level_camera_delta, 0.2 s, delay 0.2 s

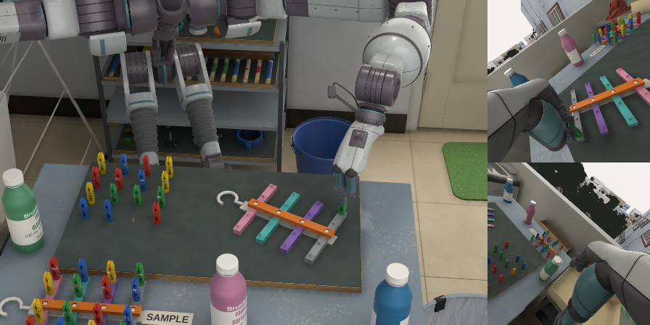R -568 876 1444, 0 100 0, 25 0 -97, 119, tips 21 -14 152, 30 130 154, 6 130 155. L 211 1153 1321, -4 100 -5, 33 6 94, 0, tips 21 -44 152, 25 -69 155, 9 -56 79. Camera 1240, -1 63 78, 100 1 0

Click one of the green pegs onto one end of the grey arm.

R501501498500500500500 L500497500501500500501t505466485i507535482m500500499
